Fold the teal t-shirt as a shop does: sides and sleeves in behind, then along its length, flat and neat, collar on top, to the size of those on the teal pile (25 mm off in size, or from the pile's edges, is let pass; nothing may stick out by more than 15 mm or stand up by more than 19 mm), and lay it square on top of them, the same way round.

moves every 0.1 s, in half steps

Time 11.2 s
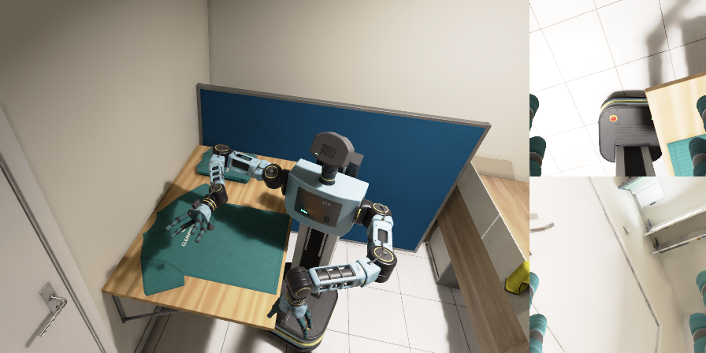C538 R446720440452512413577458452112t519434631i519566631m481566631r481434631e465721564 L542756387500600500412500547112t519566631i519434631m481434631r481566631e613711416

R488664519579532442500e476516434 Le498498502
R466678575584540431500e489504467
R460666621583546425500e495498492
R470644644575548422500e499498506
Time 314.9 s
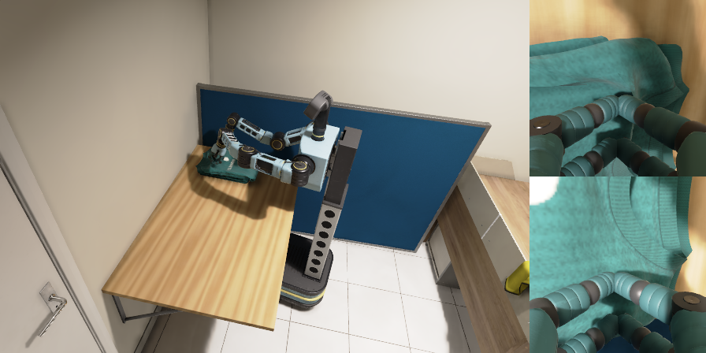C538 R453789690469595505407468517000t519492629i519503629m481505630r481495629e542758668 L446789647470595509407469517000t519506630i519496629m481494629r481505629e497726575

R513486491498500502500t500453506i500552507m500549506r500450506 L511486485t500548506i500449506m500452506r500552506
R515482485496498504500t500445503i500562503m500563502r500437502 L516482481t500555502i500440502m500442502r500560502
R517480483494498503500t500455496i500554497m500553497 L518478479t500544496i500448497m500449497r500551497
R518478481494498503500t500478494m500528493 L520476476502500502500i500473494m500472495r500527494
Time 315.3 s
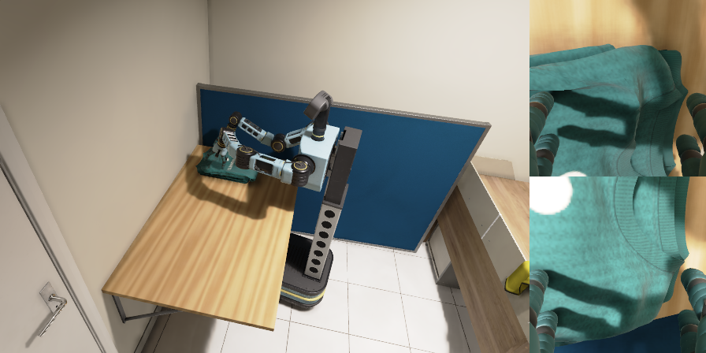C538 R455786687467594503407467517109t519436633i519561634m481563634r481437634e543760667 L448786645469595509407468517109t519564633i519439634m481439634r481561634e494724570

R522478480494498503500t500492497i500512496m500510496r500491496 L522478474m500489496r500511496
R522478478494496503500t500499499m500502498 L527480470t500502499r500503498
R526482476492496503500i500501499 L527484468t500500499i500499499m500500499
R528486476492496503500i500500499r500500499 L529490466500500498500t500499500
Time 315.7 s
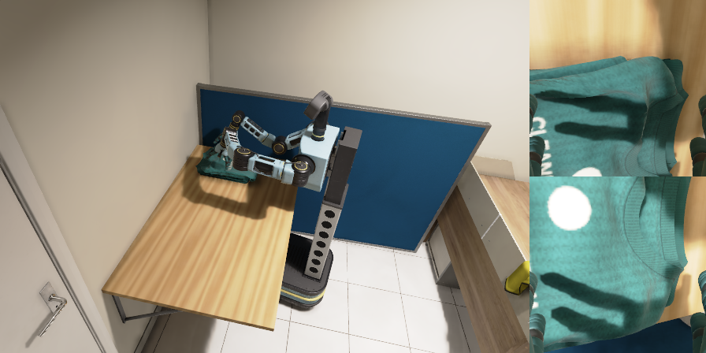C538 R459783684465594498408466517112t519433632i519568631m481567631r481433631e545763665 L452783640468594510407467517112t519567631i519433631m481433631r481567631e492720562

R530490474490496501500i500499500 L529494464i500501500
R530494472490496501500 L531496464500500496500
R531494470488496501500t500501500 L531498463501500494500t500499500m500501500r500499500
R533494469488496501500i500499500m500499500r500501500 L533500461e493492461
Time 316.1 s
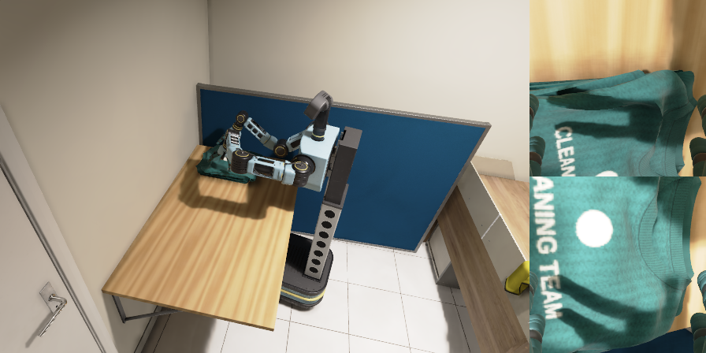C538 R464781679464593491408465517112t519434632i519567631m481567631r481433631e547767663 L457782634470595510406469517112t519566632i519434631m481434631r481567631e490719555

R533494469488496501500 L534500459501502494500e496488457
R533494469488496501500 L534500459e496494457
R535496469490496501500 L534500459500500496500e498494458
R535494469490496503500e519520494 L534500459500500496500e498498458
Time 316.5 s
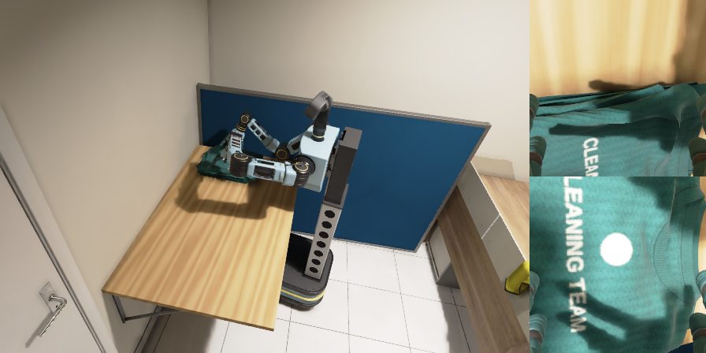C538 R469781674463592485408466517112t519434632i519566631m481566631r481434631e550771660 L462783627472595511406471517112t519566631i519434631m481434631r481566631e489717547

R535496467490496501500e520522498 L534502459501500494500e500498458
R535496469488496501500e522518502 L531500461
R533498469488496501500e522518506 L531500463500500496500
R533498471490496501500e522518506 L531500463500500496500
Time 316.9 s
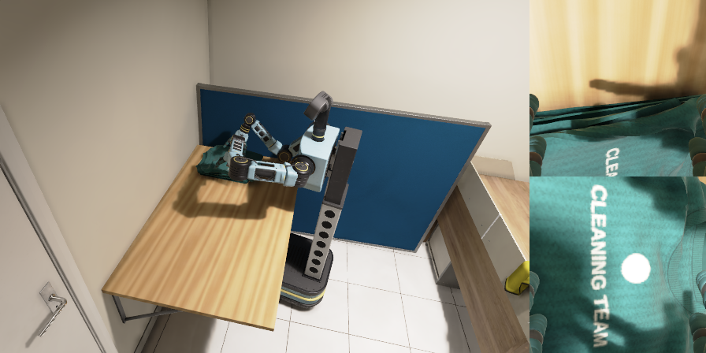C538 R475780668462590478408465517112t519434632i519566631m481566631r481434631e554775660 L468783620474596512405473517112t519566631i519434631m481434631r481566631e489717540

R533500471490496501500e522518506 L529502462500500496500
R530498472490496501500e521516510 L527502464500502496500
R528500474490496501500e521514512 L527502468500502496500
R526498478492496501500e519512512 L524502472
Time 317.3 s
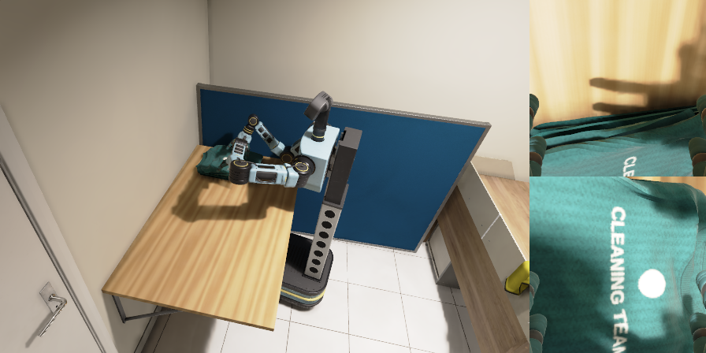C538 R480780663462588472408466517112t519434632i519566631m481566631r481434631e558778661 L472783614477596513405475518112t519566631i519434631m481434631r481566631e490717533

R524500478494496501500e517510509 L522502476500500496500
R520498482494498501500e515510509 L520502478
R515500485e511506509 L515500483
L509500489
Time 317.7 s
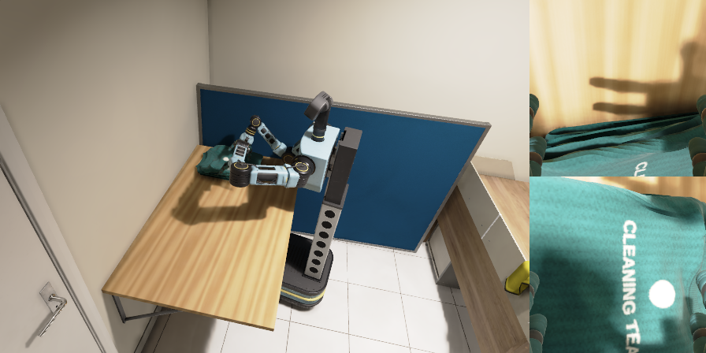C538 R483780660462587470408465517112t519434632i519566631m481566631r481434631e561780663 L475784611478597513405476518112t519566631i519434631m481434631r481566631e491717529

hold
hold
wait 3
L502498502
hold
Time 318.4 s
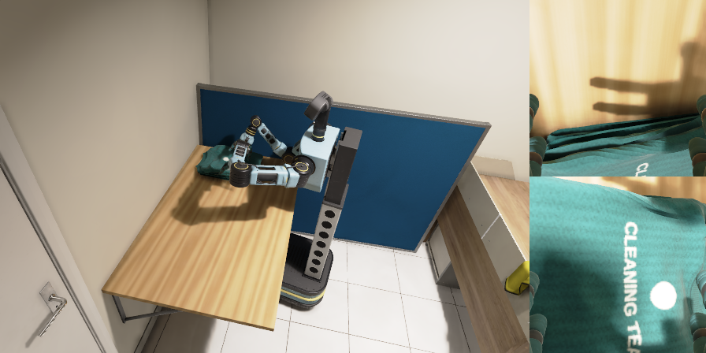C538 R483780660462587469408466517112t519434632i519566631m481566631r481434631e562780663 L475784611478597513405476518112t519566631i519434631m481434631r481566631e491717528

hold
hold
R502498500
R502492500 L502494500
R502482500e498482500 L502484500e500486500
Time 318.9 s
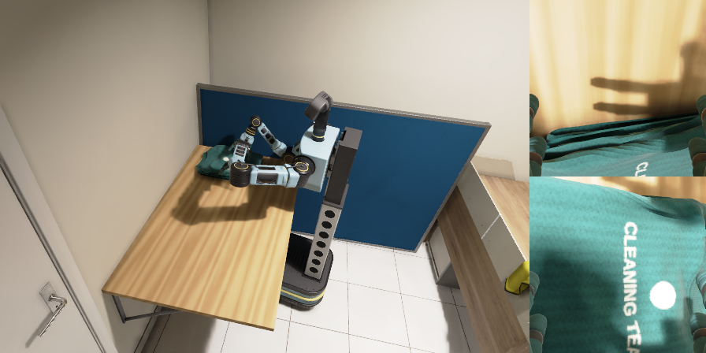C538 R483780660462587469408466517112t519434632i519566631m481566631r481434631e561780663 L475783611478597513405476518112t519566631i519434631m481434631r481566631e491717529

R502468500e498468500 L502468500e500472500
R504456500e500454500 L504454500e500458500
R504444500e496446502 L504444500e500450500
R504436500e492442501 L502436500e500444500
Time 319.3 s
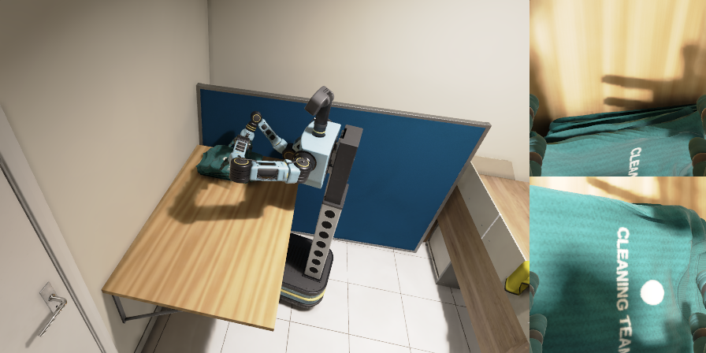C538 R483772660462587469408466517112t519434632i519566631m481566631r481434631e561774663 L475775611478597513405476518112t519566631i519434631m481434631r481566631e491711528

R502438500e494442501 L502440500e500444500
R502440498e494442501 L502440498e500444500
R502446498e498446502 L502446498e500448500
R502448500e498446502 L502446500e500450500
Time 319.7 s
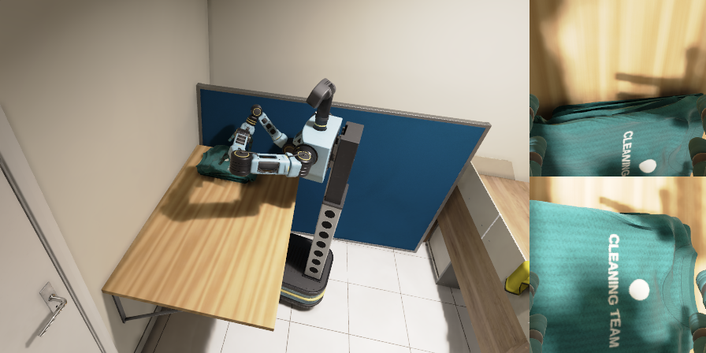C538 R483762660462587469408466517112t519434632i519566631m481566631r481434631e561764663 L475765611478597513405476518112t519566631i519434631m481434631r481566631e491701528

R502448500e498446502 L502448500e500450500
R502448500e498446500 L502448500e500450502
R502448500e498446500 L502448500e500448500
R502448500e498446500 L502448500e500448500
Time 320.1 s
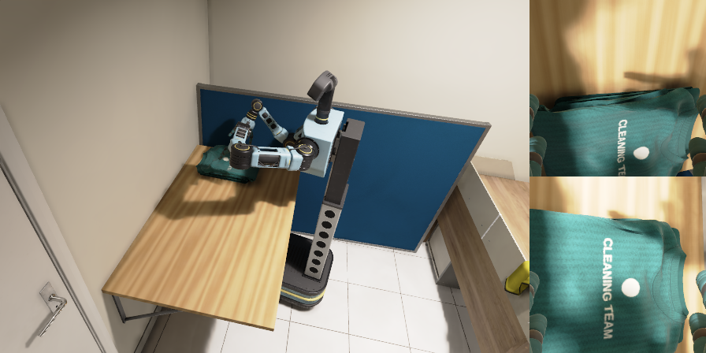C538 R483753660462587469408466517112t519434632i519566631m481566631r481434631e561755663 L475757611478597513405476518112t519566631i519434631m481434631r481566631e491692528

R502446500e498446502 L502446500e500448500
R502448498e498446502 L502448500e500448500
R502450498e500448502 L502448500e500450500
R504450500e500448500 L502450500e500450500
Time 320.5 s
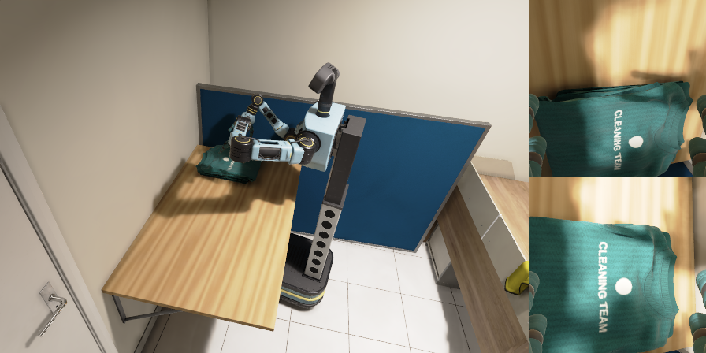C538 R483744660462587469408466517112t519434632i519566631m481566631r481434631e561746663 L475748611478597513405476518112t519566631i519434631m481434631r481566631e491683528

R504448500e498446500 L502448500e500450500
R504446500e498446500 L504448500e500448500
R502450500e500446502 L504450498e500450500
R502458500e504448500 L504458498e500452502
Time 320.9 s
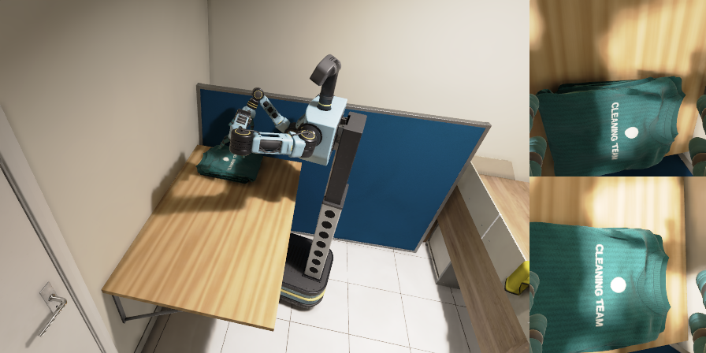C538 R483735660462587469408466517112t519434632i519566631m481566631r481434631e561738663 L475739611478597513405476518112t519566631i519434631m481434631r481566631e491674528

R502470500e504460500 L502470500e500464502
L502482500
hold
L502496500
hold
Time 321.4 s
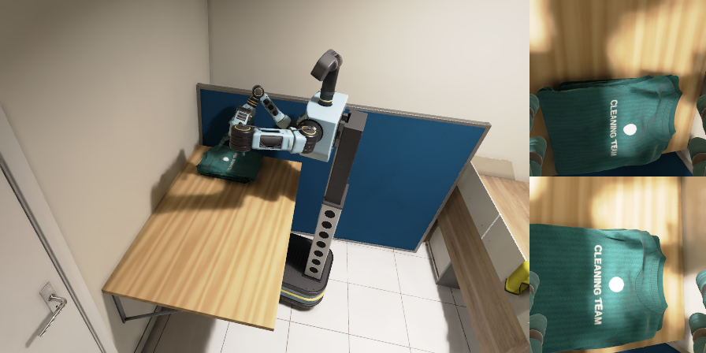C538 R483733660462587469408466517112t519434632i519566631m481566631r481434631e562733663 L475736611478597513405476518112t519566631i519434631m481434631r481566631e491670529

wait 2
R502502498 L502502500
R502516498e496516502 L502516500e500518500
R502534500e496534502 L502534500e500538500
R502548500e496548502 L502548500e500552500
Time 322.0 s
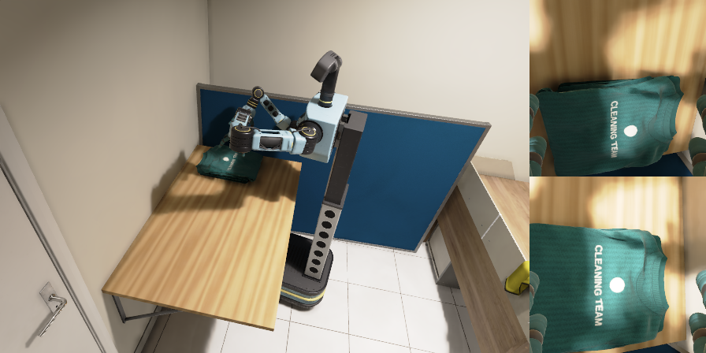C538 R483735660462587469408466517112t519434632i519566631m481566631r481434631e562735663 L475739611478597513405476518112t519566631i519434631m481434631r481566631e491672529

R502548500e496550502 L502548500e500552500
R502536500e496538502 L502538500e500540500
R504518500e496522502
hold
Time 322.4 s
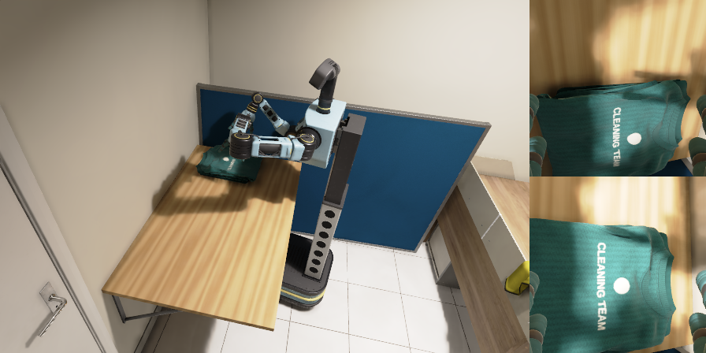C538 R483742660462587469408466517112t519434632i519566631m481566631r481434631e562743663 L475746611478597513405476518112t519566631i519434631m481434631r481566631e491679529

L504500498
hold
hold
hold
R502508502500500498500t500508500i500492500m500492500r500508500 L503504508t500492500i500509500m500508500r500492500
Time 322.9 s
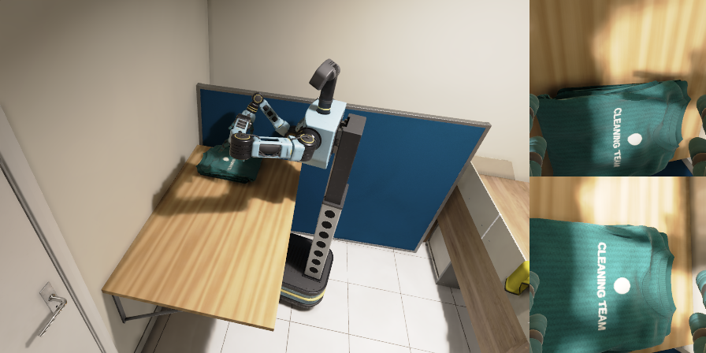C538 R483742660462587469408466517112t519434632i519566631m481566631r481434631e562743663 L475746611478597513405476518112t519566631i519434631m481434631r481566631e491680528

R504516504502500498500t500512500i500488500m500488500r500512500e507500515 L506510519500500498500t500488500i500512500m500512500r500488500
R503526508504500496500i500489500r500512500e512502523 L508516527498500496500i500511500m500512500r500489500
R505530510504502496500t500510499i500490499m500490499r500511499e516504525 L509518531t500490499i500510499m500511499r500490499
R505534512504502494500t500510499i500490499m500490499r500511499 L509522535498500496500t500490499i500510499m500511499r500490499
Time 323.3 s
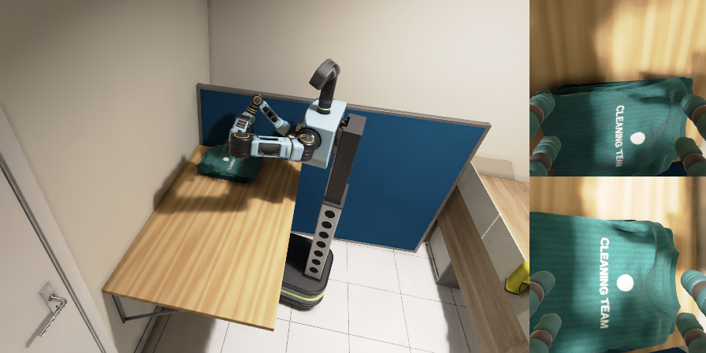C538 R483746661463588471407467517090t519447632i519553632m481554631r481447631e563743666 L476749614480597512404478518090t519553631i519447632m481447631r481553631e490681533

R505538512504502494500t500511500i500489500m500489500r500511500 L511524539498500496500t500489500i500511500m500511500r500489500
R507540515506502495500t500512500i500488500m500488500r500513500 L513528541497500494500t500488500i500512500m500513500r500488500
R507544517509502493500t500512500i500488500m500488500r500513500 L513532541497500494500t500488500i500512500m500513500r500488500
R506546519509502493500t500510500i500488500m500488500r500511500 L513534541497500494500t500490500i500511500m500511500r500488500
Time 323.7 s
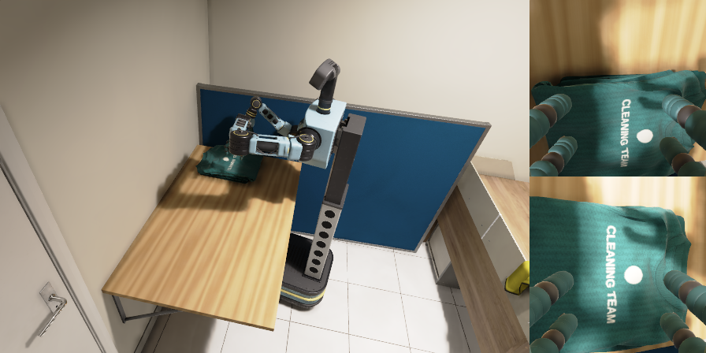C538 R484753664466591475406470517062t519462631i519540631m481540631r481461631e566745668 L478754621483598510403482518062t519538631i519460631m481461631r481540631e489683541

R508548523509502493500t500504500i500493500m500493500 L511538541497500494500t500496500i500507500r500493500
R508548523509504493500t500515497i500477495m500477495r500523495 L511540541497500494500t500485497i500523495m500522495r500477495
R508548525509504493500t500505499i500494499m500494499r500506499 L511542539497500494500t500495499i500507499m500506499r500493499
R508550525509504491500t500499500i500502500m500502500r500497500 L511542537497500494500t500501500i500498500m500497500r500502500
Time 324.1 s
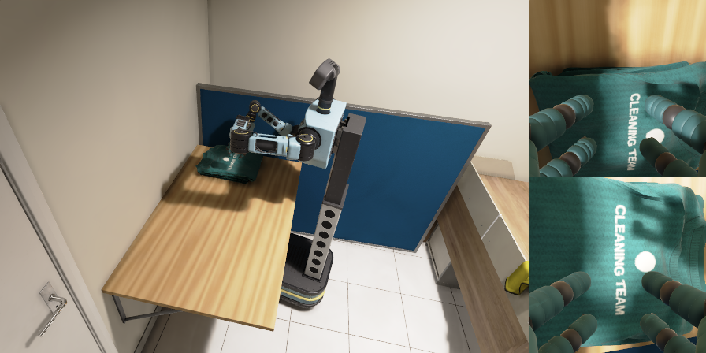C538 R485762668470593480405474517033t519474630i519523629m481524629r481478629e568746669 L479761629487599507403486518033t519526630i519476629m481477629r481523629e489688550

R510550527509502491500r500490502 L509544535497498494500m500491502
R510548529511502487500i500506501m500506501 L509546531497498494500
R511546533511502485500 L508548527497500494500m500497501
R513542535511502483500 L508548523497500494500
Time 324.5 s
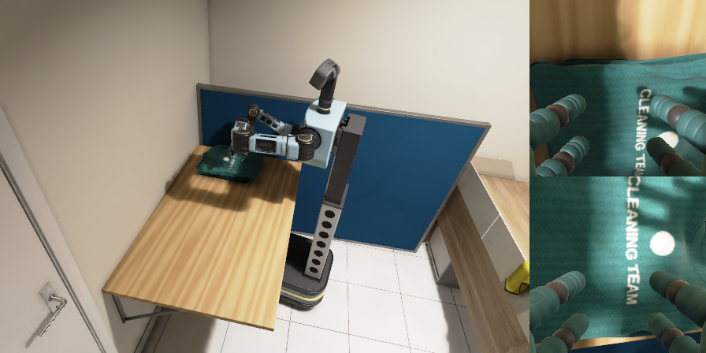C538 R486771673477596486404479517047t519469631i519531631m481532631r481468631e570745671 L481769634492600505402491518047t519532631i519468631m481469631r481531631e491693558

R515542537511502483500 L504548520497500494500
R515540537511502483500 L505548516497500494500
R513540535511502485500 L505546514497500494500
R513538533511502485500 L505544510499500494500
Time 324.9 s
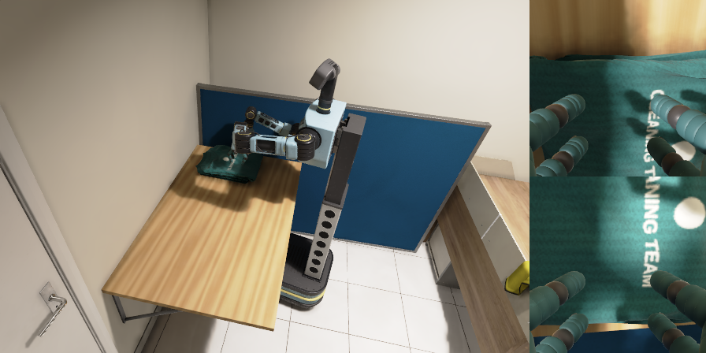C538 R488778680487599492402488517047t519468631i519532631m481532631r481468631e569744674 L481777638496600502402496518047t519532631i519468631m481468631r481532631e493698564

R512538529509502485500 L503542506499498494500
R510536523509502487500 L502540502498498496500
R506534519507502487500 L502538500498500496500
R505534512507500491500 L502536500498500498500
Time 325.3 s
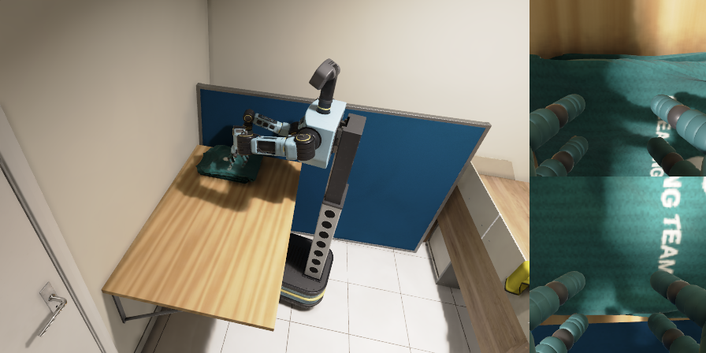C538 R490785685495600497402496518047t519468631i519532631m481532631r481468631e568743675 L481784639500600501402499518047t519532631i519468631m481468631r481532631e496703568

R503532510505500492500 L502534498
R503530506502500494500 L502528498
R504524504502500494500 L502524498
R502518502 L500518498
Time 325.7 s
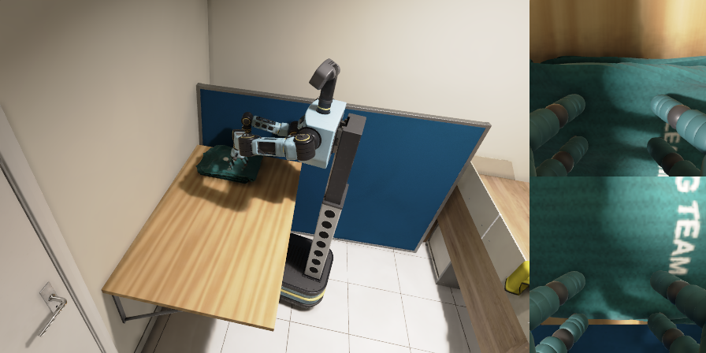C538 R490790687500600499402500518047t519468631i519532631m481532631r481468631e566742675 L482790639500600500402500518047t519532631i519468631m481468631r481532631e497706570

R500514500 L502516498
R500514498 L502514498
R502514498 L502514498
R502514498 L502512498
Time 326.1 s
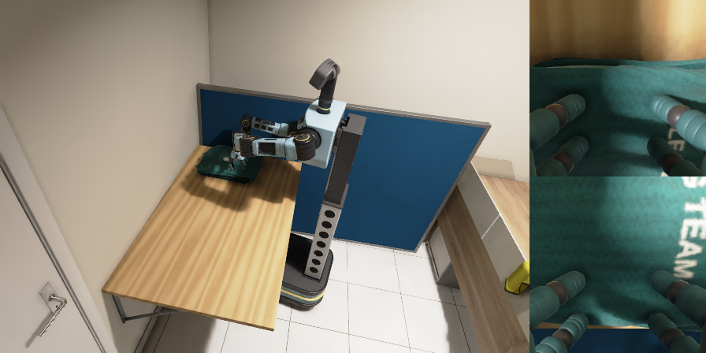C538 R490793687501600500402501517047t519468631i519532631m481532631r481468631e566742675 L482793639500600500402500518047t519532631i519468631m481468631r481532631e498707570

R502514498 L502512498
R502512498 L502512498
R502510498 L500512496
R502506498
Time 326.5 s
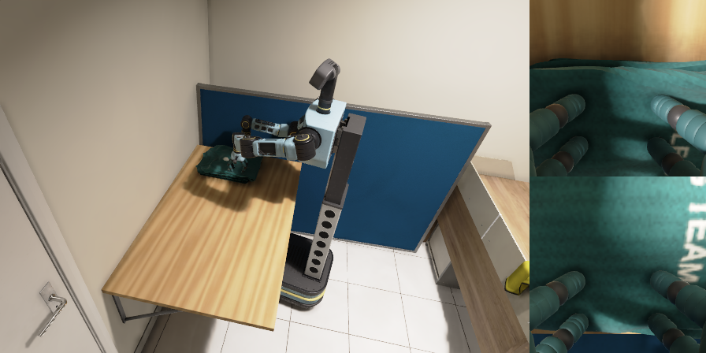C538 R490795687501600500402501517047t519468631i519532631m481532631r481468631e566742675 L482795639500600500402500518047t519532631i519468631m481468631r481532631e499709571

hold
L502500498
hold
hold
Lt499501501i500500501
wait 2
L500500496
hold
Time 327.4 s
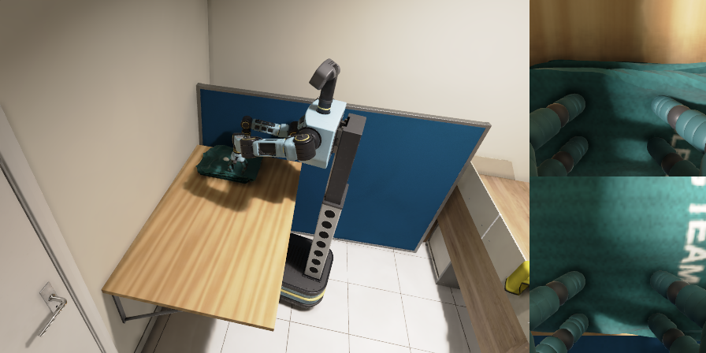C538 R490796687501600500402501517047t519468631i519532631m481532631r481468631e566742675 L481796639500600500402500518048t518532632i519468632m481468631r481532631e499709571

hold
Lt501500500
hold
L502498498i500500499
R500500498t500505500i500495500m500495500r500505500 Lt500494500i500506500m500505500r500495501
R498500498 L498500498
R494502499r500505500 L494502498t500494500i500505500m500505500
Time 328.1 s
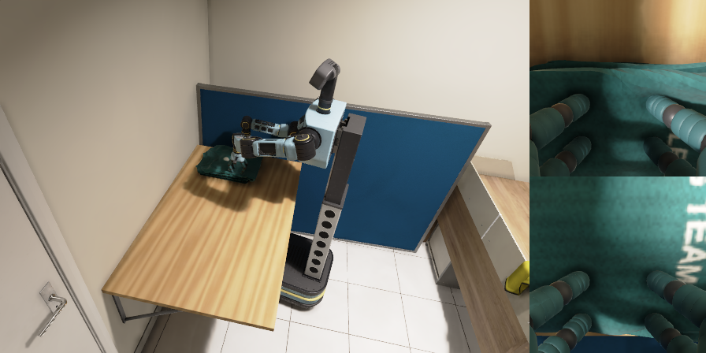C538 R490796687501600500402501517040t519472631i519528631m481529631r481471631e566742675 L481796639500600500402500518039t519528632i519472632m481471631r481528631e499709571

R494500499t500505500i500495500m500495500r500505500 L494502499t500494500i500506500m500505500r500495500
R494500499i500495500m500495500r500505500 L494500499t500494500i500506500m500506500r500494500
R494500499t500504500i500495500r500505500 L494500499t500494500i500506500m500506500r500494500
R494500499t500504500i500495500m500495500r500505500 L494500499t500494500i500506500m500506500r500494500
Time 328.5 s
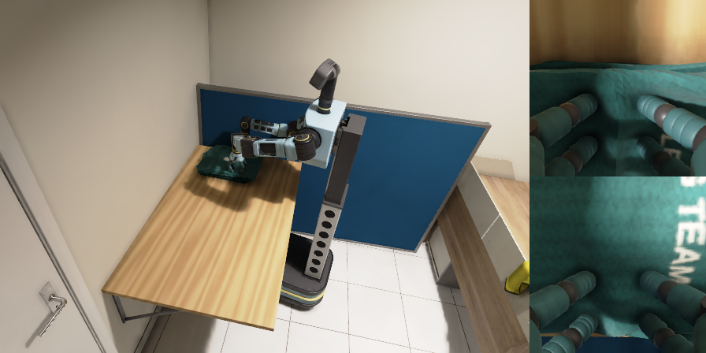C538 R489796687501600500402501517031t519477631i519524631m481524631r481476631e564741675 L480796639500600500402500518027t519521632i519478632m481477631r481522632e500709572

R494500499t500504500i500495500r500505500 L494500499t500493500i500506500m500506500r500494500
R494500499t500504500i500495500m500496500r500505500 L494500499t500493499i500506499m500506499r500494499
R494500501t500504500i500495500m500496500r500505500 L494500499t500493499i500506499m500506499r500494499
R494500499t500505500i500495500m500496500r500505500 L494500499t500494500i500506500m500506500r500494500
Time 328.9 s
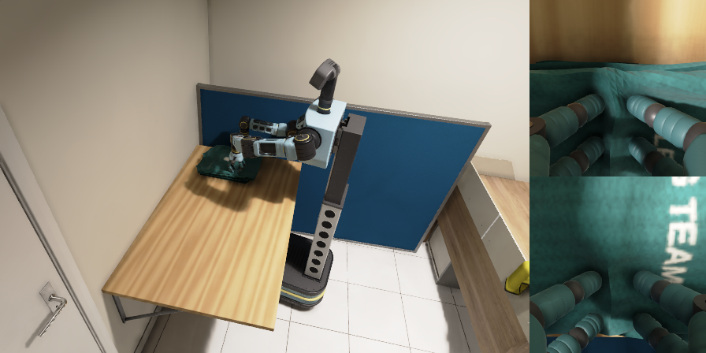C538 R487796687501600500402501517021t519481631i519519631m481519631r481481631e563741675 L479796639500600500402500518014t519513631i519483631m481483631r481516631e500709572

R494500499t500505500i500495500m500496500r500506500 L494500499t500495500i500505500m500505500r500495500
R496500500t500505500i500495500m500496500r500506500 L496500500t500495500i500505500m500505500r500495500
R496500500t500505500i500495500m500496500r500506500 L494500499t500494500i500507500m500505500r500495500
R496500500t500505500i500495500m500496500r500506499 Lt500494500m500505500r500495500
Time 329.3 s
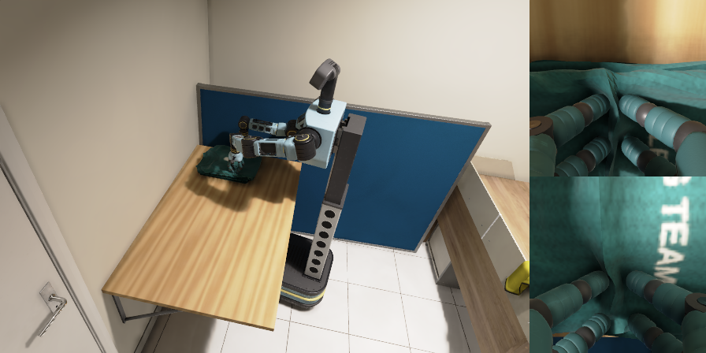C538 R487796688501600500402501517011t519487631i519513631m481515631r481487632e562740675 L477796640500600500402500518004t519508632i519487632m481488631r481510631e501710573

R496500500t500505500i500495500m500496500r500506499 L496500498t500494499i500507499m500505500r500495500
Rt500505500i500495500m500496500r500506500 Lt500493499i500508499m500506500r500495500
Rt500505500i500495500m500496500r500505500 Li500506499m500506500r500495500
Rt500506500i500494500m500501500r500505500 Lt500498499i500504498m500506499r500494499
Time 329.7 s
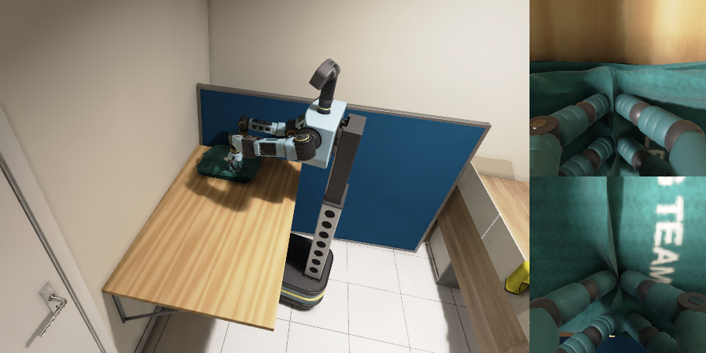C538 R486796688501600500402501517002t519491632i519509632m481512631r481492632e561739675 L477796640500600500402500518001t519505633i519488633m481491633r481507632e501710573

Rt500506499i500494499r500506499 Lm500508499r500493499
Rt500502499i500493499r500506500 Lt500495498i500508497m500506498r500495498
Ri500497499r500506500 Lt500483491i500526487m500523487r500478487
Rt500515493i500479489m500481492r500517490 Lt500473484i500539474m500537473r500464473
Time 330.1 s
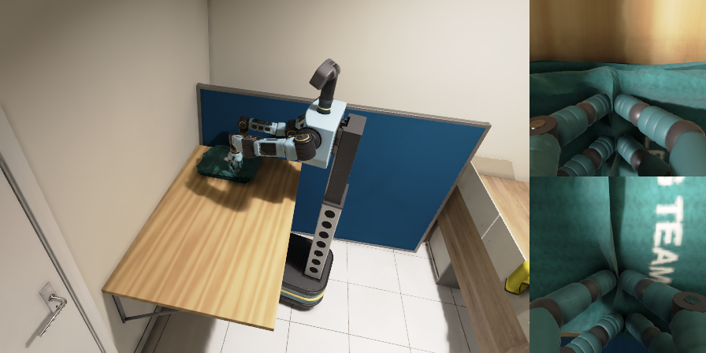C538 R486796688501600500402501517001t519491632i519508633m481513631r481498632e561739675 L477796640500600500402500518000t519504632i519489632m481491633r481507632e501710573

Rt500526485i500465475m500466480r500530476 Lt500469477i500546463m500544462r500457462
Rt500532478i500457463m500460469r500536465
Rr500535467
Rm500462470
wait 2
R502496498 L504498498
R504492498 L506494497
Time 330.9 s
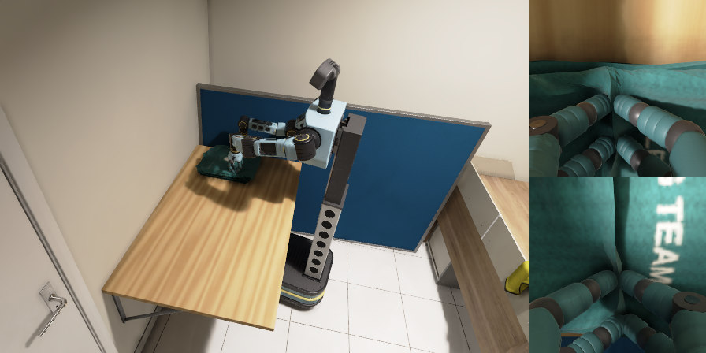C538 R486796688501600500402501517000t519492632i519508632m481509630r481500630e561740675 L477796640500600500402500518000t519504632i519489632m481491633r481507632e501710573

R508490497 L508492497
R510488497 L510490497
R512490495 L512490495
R514492497 L514492495
